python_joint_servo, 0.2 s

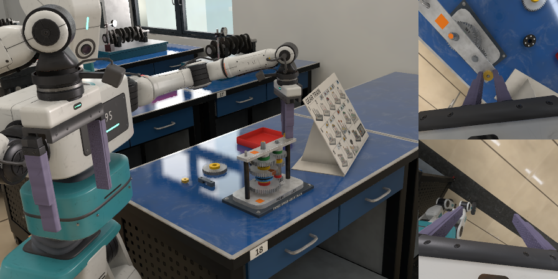R joints -3 121 33 101 -52 108 -152, 332 -384 398, 0 0 -100, 0 -100 0, 128. L joints 85 71 -70 72 -97 103 -149, 462 549 188, 0 0 -100, -51 86 0, 25. Torso joints 359. Base. Camera 769 -944 731, -34 88 -34, 94 34 -6
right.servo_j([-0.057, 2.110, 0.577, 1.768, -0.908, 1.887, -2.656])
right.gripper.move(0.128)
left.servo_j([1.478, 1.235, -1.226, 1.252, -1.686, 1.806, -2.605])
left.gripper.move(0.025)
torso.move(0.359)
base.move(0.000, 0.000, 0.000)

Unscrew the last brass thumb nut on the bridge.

right.servo_j([-0.058, 2.110, 0.577, 1.767, -0.908, 1.887, -2.656])
left.servo_j([1.469, 1.231, -1.213, 1.251, -1.690, 1.810, -2.277])
left.gripper.move(0.014)
